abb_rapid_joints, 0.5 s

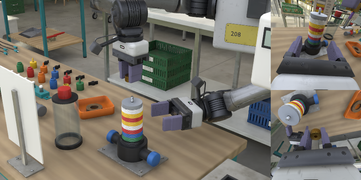R joints 100 40 -95 91 98 -91 -108, 570 -223 209, -1 0 -100, -36 -93 0, 29. L joints 90 7 -126 95 -32 -58 -46, 575 -124 109, 75 -66 0, -66 -75 0, 74. Torso joints 283. Base. Camera 1366 242 582, -79 -45 -41, -49 87 0
T_ROB_R: MoveAbsJ [100.2,40.5,-95.3,91.3,98.1,-91.4,-108.2], vmax, fine, tool0;
T_ROB_R: g_MoveTo 28.9;
T_ROB_L: MoveAbsJ [89.7,6.7,-126.0,95.4,-31.6,-57.8,-45.9], vmax, fine, tool0;
T_ROB_L: g_MoveTo 73.6;
Set_torso [282.7];
Set_base [0.0,0.0,0.0];

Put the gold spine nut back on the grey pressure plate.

T_ROB_R: MoveAbsJ [99.4,28.3,-96.2,72.9,98.2,-90.8,-107.2], vmax, fine, tool0;
T_ROB_R: g_MoveTo 0.0;
T_ROB_L: MoveAbsJ [89.7,6.8,-126.1,95.5,-31.7,-57.8,-45.9], vmax, fine, tool0;
